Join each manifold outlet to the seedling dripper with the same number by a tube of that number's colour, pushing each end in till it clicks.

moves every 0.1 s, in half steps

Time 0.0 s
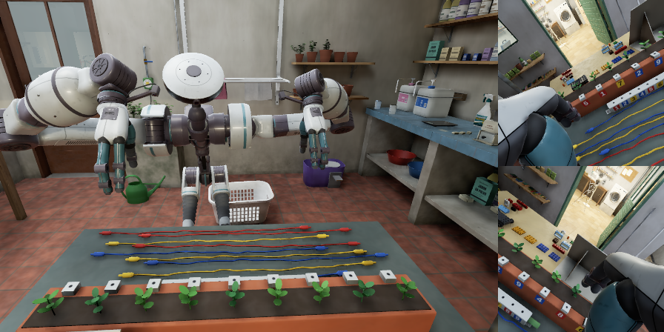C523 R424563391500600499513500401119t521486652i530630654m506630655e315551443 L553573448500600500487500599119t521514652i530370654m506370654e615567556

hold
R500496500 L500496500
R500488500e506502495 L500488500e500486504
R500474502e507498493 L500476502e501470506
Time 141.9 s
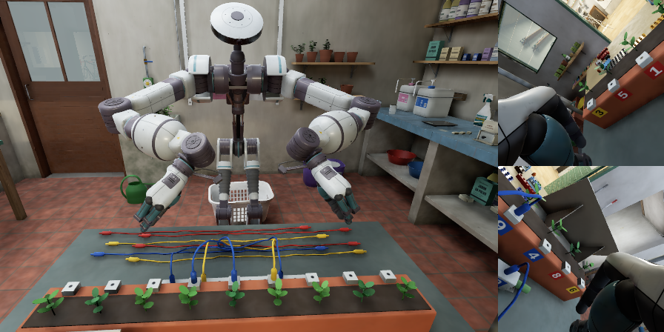C523 R430606397444583498476481405003t522541653i524575655m509555593e375549493 L574607407546589496469521593002t521458653i524425655m509446593e622551516

R451562531511490537500e491506507 L536538523511514465500e504494504
R456566528509490535500e496512504 L534544521511514465500e502500504
R462572527509490535500e504520504 L532550519511512463500e498508500
R470580523509490533500e512526501 L528556518511512463500e492514497
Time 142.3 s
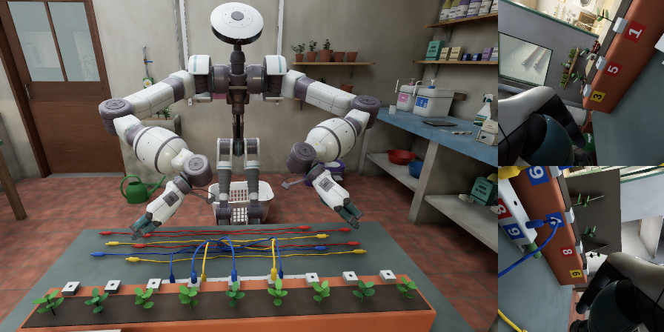C523 R421617402427568498486482403003t522541653i524575655m509555593e374552494 L582614411564577497481520596002t521458653i524425655m509446593e623551516

R475586516507490530500e520534498 L524562516509512463500e490518495
R483584512504494522500e522536498 L521570514509512467500e485524493
R491576509e520536500 L517582513509510469500e481532494
R496548502 L513580509506508477500e479532494
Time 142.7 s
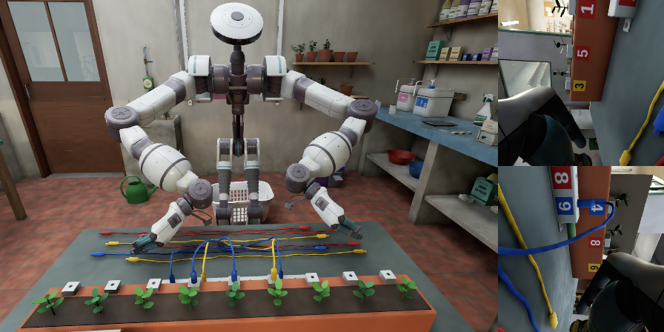C523 R415635406415553496495485401003t522541653i524575655m509555593e378559494 L588628415583556495495516599002t521458653i524425655m509446593e620555515

R498522500 L507574507e482532496
L504548504e490522499
L502524502
hold
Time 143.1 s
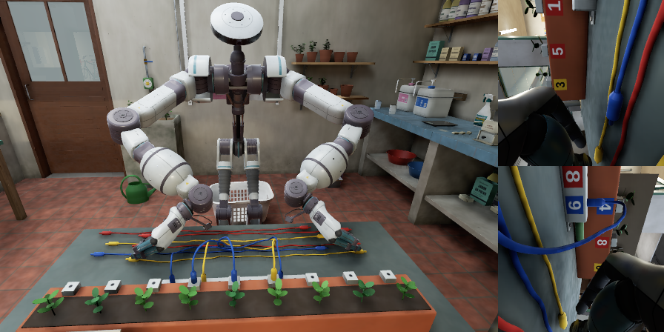C523 R415638406415553496495484401003t522541653i524575655m509555593e378560494 L589639416585552494498515599002t521458653i524425655m509446593e617560515

R500500500 L498500500
hold
hold
hold
R502502500 L502498500
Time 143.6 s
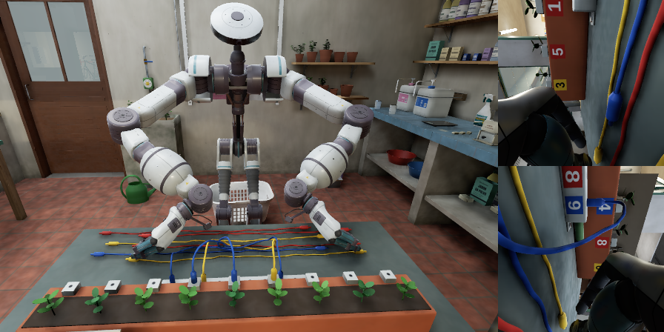C523 R415638406415553496494484401003t522541653i524575655m509555593e378560494 L589639415585552494498515599002t521458653i524425655m509446593e617560515

hold
hold
hold
R502518498 L496518500
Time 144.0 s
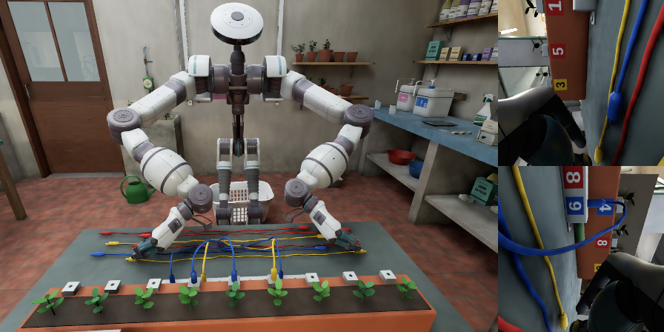C523 R415638406415553496494484401003t522541653i524575655m509555593e379561494 L589639415585553494498515599002t521458653i524425655m509446593e617560515

R506534497 L492534499
R506540497502498500500 L492540499
R504528498 L496528498
R500514500500500500500 L500514502
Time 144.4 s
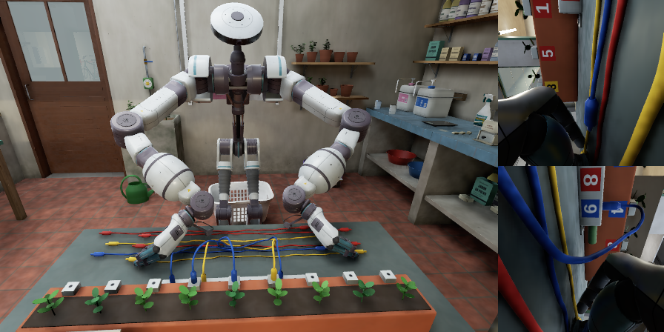C523 R416645405415553496495485401003t519542653i524575655m509555593e381564494 L588645415585552494498515599002t519458653i524425655m509446593e614564514

hold
Lt503501501
Rt503499501 Lt503502501
Rt503500501i501496500 Lt503500501i500503500
R498506500t503503501i501493500 L502506500t503497501i501506500
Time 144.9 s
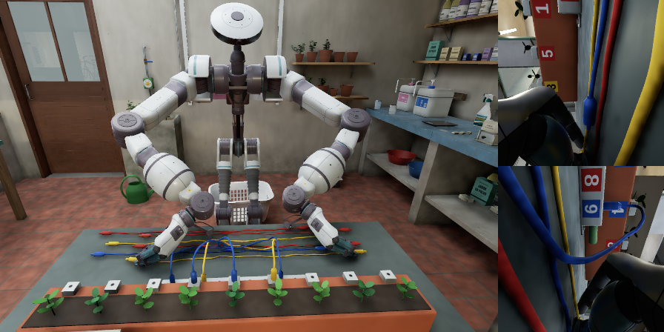C523 R416645405415553496495485401001t519543653i524575656m509555593e382565494 L588645415585552494498515599000t519456653i524426655m509446593e614564514

R498508500t503504500 Lt503496500i501506500
Rt503505500i501493499 Lt503495500i501507500
Rt503506500i501494499 Lt503498499i500503499
Rt503501500i501496499 Lt503492498i501509497m500500498
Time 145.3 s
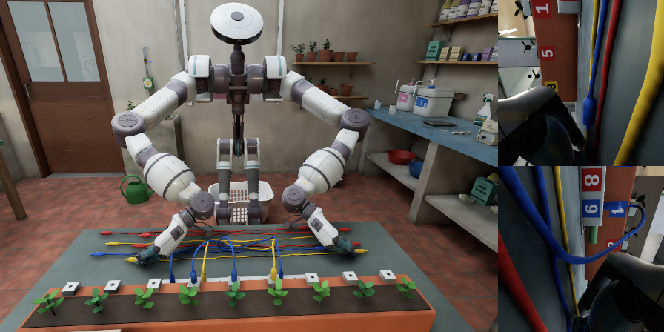C523 R416645405415553496495485401000t519546654i524570656m509555593e382565494 L588646415585552494498515599000t519454653i524432656m509446593e614564514

R498506500t503506498i501490497m500500499 Lt503491498i501509497
R498500500t504508498i502489497m500500498 L500498500t503490498i501507497m500500497
R498490500t503508498m500500497 L500488500t503489498i501507498
R500472500e492478497 L500472500e508478499
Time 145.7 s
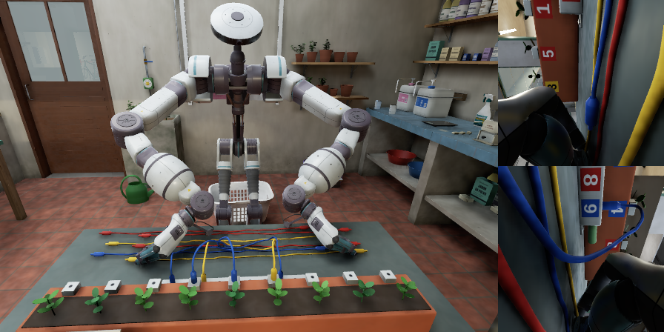C523 R416645405415553496495485401000t520546653i525568656m509555591e381565494 L588645415585552494498515599000t519454654i525434655m509446590e615564514

R500460500 L502458500t502488498i501508498m500500499
R498468500 L502466500m500500499
Rm500499499
R500500500 Lt503490497m500500499
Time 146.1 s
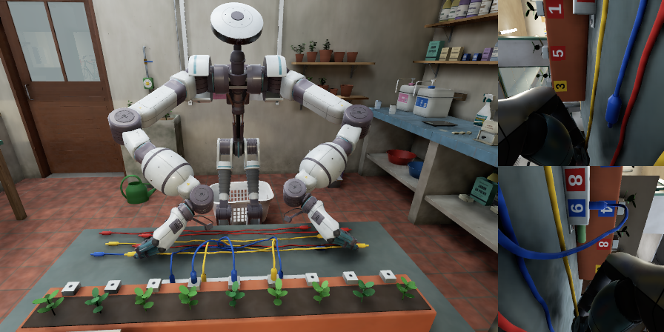C523 R416639406415553496495485401000t520546653i525567656m509554590e380561494 L588639416585553494498515599000t519451654i524432656m509446589e616561514

Rm500500499 Li502511497m500500499
Rm500500499
hold
L500500502
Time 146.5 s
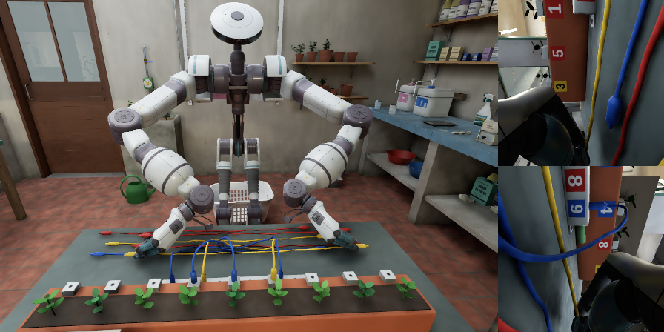C523 R416639405415553496495485401000t520546653i525567656m509554588e380561494 L588639415585553494498515599000t520452654i525432656m509446588e616560514

hold
hold
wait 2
L502500502
hold
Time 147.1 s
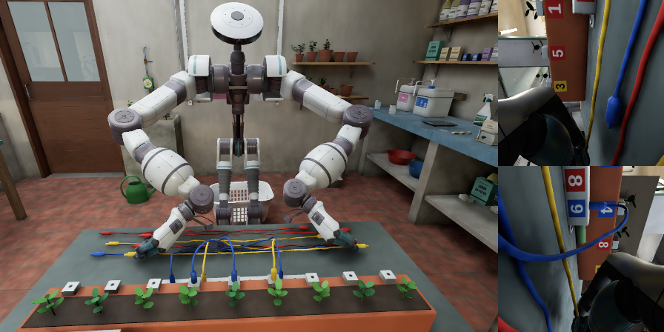C523 R416639405415553496495485401000t520546653i525567656m509554588e380561494 L588639416585553494498515599000t520452654i525432656m509446588e616560514

hold
hold
hold
R497478510 L499480510
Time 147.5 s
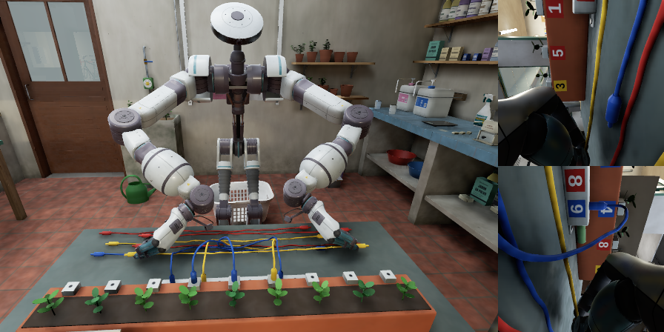C523 R416639405415553496495485401000t520546653i525567656m509554588e380561494 L588639416585553494498515599000t520452654i525432656m509446588e616560515

R494454523498500496500 L496456522498500504500
R490430543493500489500e440464523 L496430543493500513500e547466532
R488424563488502479500e423462535 L495422561488498521500e560464547
R485428578480502476500e416470548 L495428577478498524500e566472560
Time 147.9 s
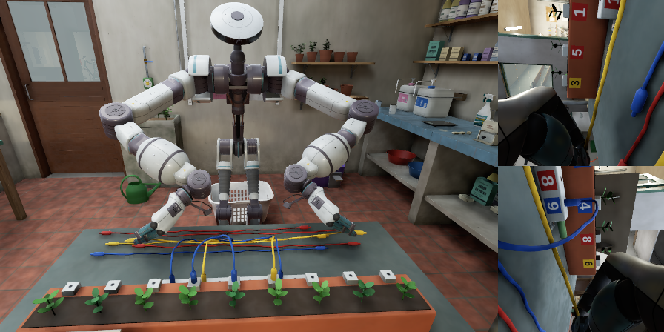C523 R415627413420559493494481402000t520546653i525567656m509554588e369555498 L587627423580559491497519598000t520452654i525432656m509446588e625555520

R486442586474502476500e421484555 L495442583472498523500e560484567
R486456590472502478500e425494559 L494458587470498523500e556492569
R486462588472502476500e431496560 L492464585470498523500e548496568
R485466582472502476500m500500501e437496560 L485470580470500523500m500500501e540500561
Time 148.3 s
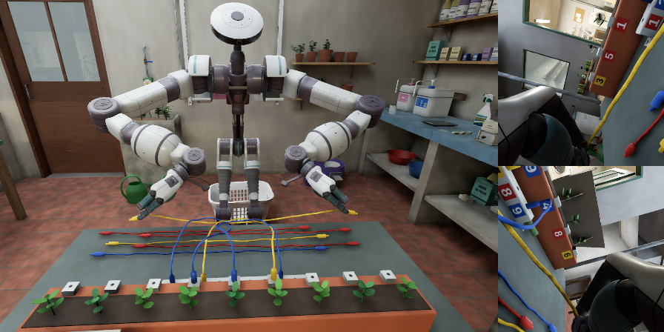C523 R413618430431570481489464407000t520546653i525567656m509554588e353553510 L584618440569569478491538592000t520452654i525432656m509446588e637553535

R486462570472502476500 L478464566470500523500e531500551
R487460557472500476500 L469468555470500525500e522504538
R488456543472500476500 L462466542470500525500
R489454529474498474500 L454466526470502525500
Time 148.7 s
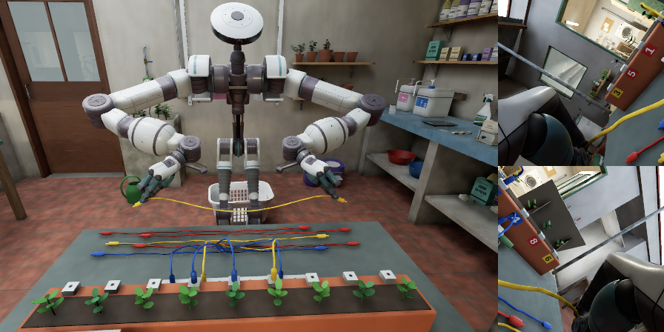C523 R411609442444576466481448416000t520546653i525567656m509554589e342551522 L578611451557573463484555582000t520452654i525432656m509446589e642553543

R489452517474498474500 L449464513472502525500
R488456505476498474500 L448468505474504526500
R488462495477496472500 L447474497474504528500e491512491
R489466485477494472500 L445476487475504530500
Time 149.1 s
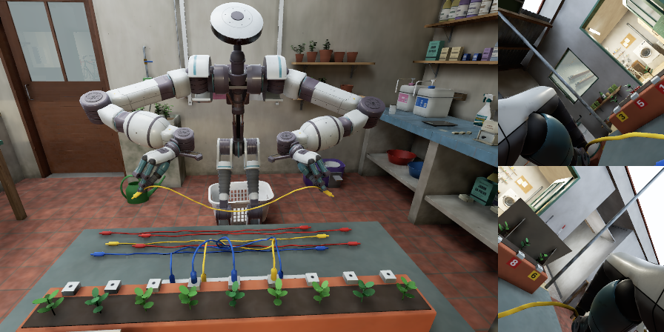C523 R409600443460578451472439426000t520546653i525567656m509554589e334548532 L567604452541574447474565571000t520452654i525432656m509446589e641556544

R486468477477494470500 L438478479477506530500
R483472467481494470500 L429478470481506532500
R482472455485494469500e479476530 L420478463483506534500e466524459
R481476447491494469500 L416480455487506533500e457522448
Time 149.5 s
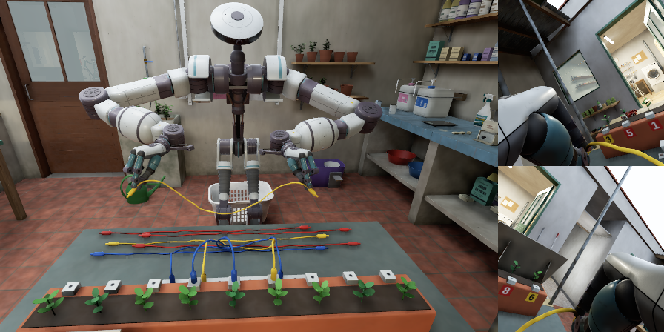C523 R407594436479577440461437433000t520546653i525567656m509554589e329544540 L552599446522573435461568563000t520452654i525432656m509446589e636561538

R480478440493496470500 L413482450491504531500e451524444
R480484438494496472500 L411486446495504529500e445528445
R480484434494496474500 L411486444494504527500e443528445
R480490432496496476500 L413490444496504524500e441528445
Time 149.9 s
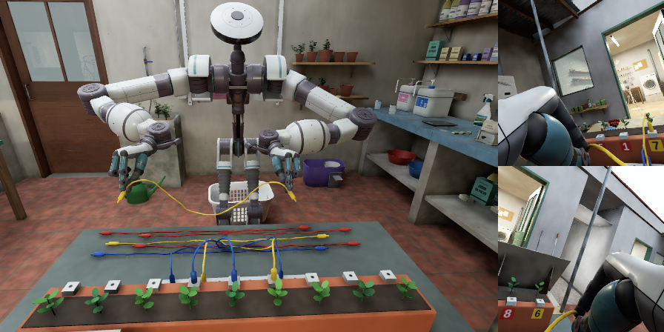C523 R404590423496577436451443434000t520546653i525567656m509554589e327541542 L533596434505572431449561560000t520452654i525432656m509446589e624566526

R481488427498496478500 L414488441496504522500e437524447
R483488423500496478500 L416488437498504524500e435520450
R483488419504496478500 L418490433502502524500e435516450
R484494417510498477500 L421492429510502525500e433512450
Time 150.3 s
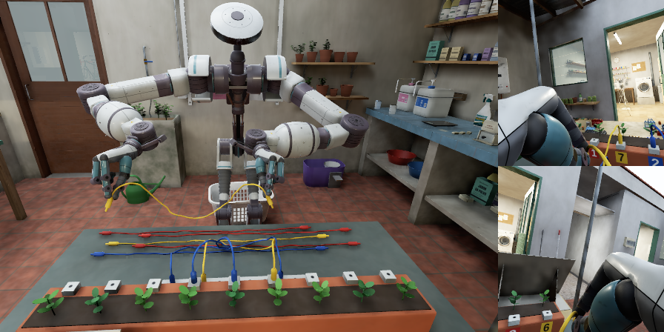C523 R401588407510577437444452432000t520546654i525567656m509554589e328540539 L515594421492572431440552561000t520452654i525432656m509446589e611571515

R484492411516498476500 L425490424514502527500e433506452
R487492405520498474500 L431490420519500528500e434504456
R487494399522500474500 L436492415521500530500e432502458
R489494397522502474500 L442494411521498530500e432498460
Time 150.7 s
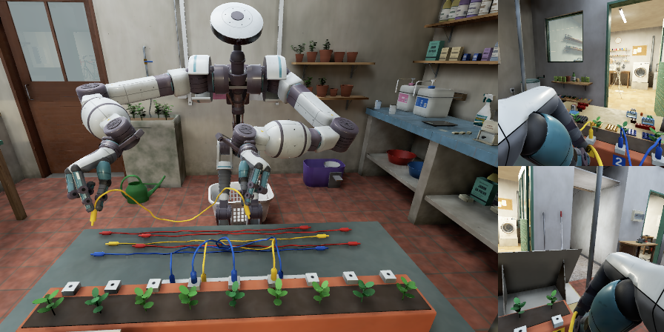C523 R398586389524581447438471427000t520546654i525567656m509554589e333538530 L499592405477577440432531566000t520452654i525433656m509446589e596572505

R490498394524504476500 L450500410523496530500e432496460
R492508394526504480500 L456514410526496526500e428496462
R495520396529504485500 L462530411528496522500e425496465
R496532408529502491500 L467556423529498511500e425496469
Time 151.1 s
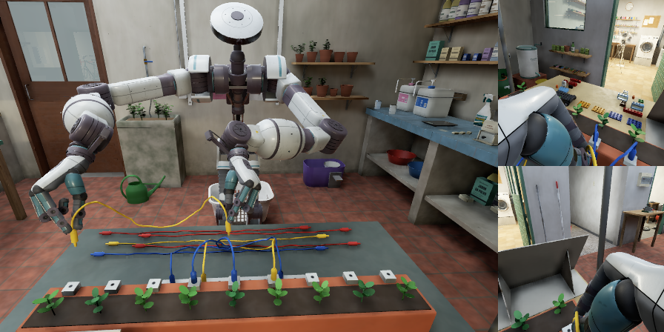C523 R397587368536585462434495425000t520546654i525567656m509554589e346536514 L488595387463581454427505568000t520452654i525433656m509446589e581571497

R500546428528500499500 L474580438527498506500e429502474
R500554452520500502500 L482596457518500500500e445516489
R501556470 L490598475508500499500e460528502
R499550486 L497588490e477532508
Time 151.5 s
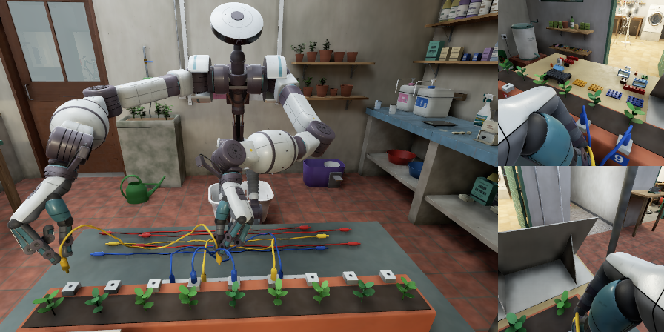C523 R396598356537589475434507426000t520546654i525567656m509554589e359538501 L483613378462586466426494567000t520452654i525433656m509446589e568573494

R502538496 L500566498500500500500e489526509
R500520500 L502538500
hold
hold
